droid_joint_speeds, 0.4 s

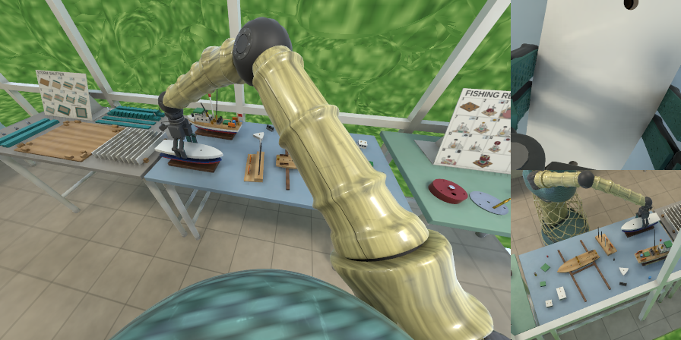R joints 120 -12 38 66 -31 -61 -22, 837 207 894, 0 0 -100, 93 -37 0, 97. Torso joints 558. Base. Camera 131 -13 1409, 70 -12 -71, -16 -99 0

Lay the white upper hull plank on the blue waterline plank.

[-0.04, -0.02, -0.03, -0.02, -0.01, 0.02, 0.00, 0.22, 0.000, 0.000, 0.000, 0.000]
